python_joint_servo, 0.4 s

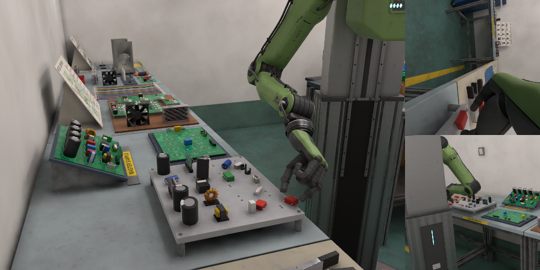R joints -30 27 120 -33 -32, 385 -299 27, 48 -54 -69, 75 67 0, 22, tips 15 21 124, 15 72 126, 7 44 74, -10 40 66. Torso joints 776. Base. Camera 1114 -460 414, -94 -5 -33, -5 100 -2
arm.servo_j([-0.528, 0.467, 2.088, -0.581, -0.560])
arm.gripper.move(0.022)
arm.move_thumb(0.015, 0.021, 0.124)
arm.move_index(0.015, 0.072, 0.126)
arm.move_middle(0.007, 0.044, 0.074)
arm.move_ring(-0.010, 0.040, 0.066)
torso.move(0.776)
base.move(0.000, 0.000, 0.000)

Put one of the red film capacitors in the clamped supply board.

arm.servo_j([-0.524, 0.461, 2.059, -0.556, -0.567])
arm.move_index(0.015, 0.072, 0.125)
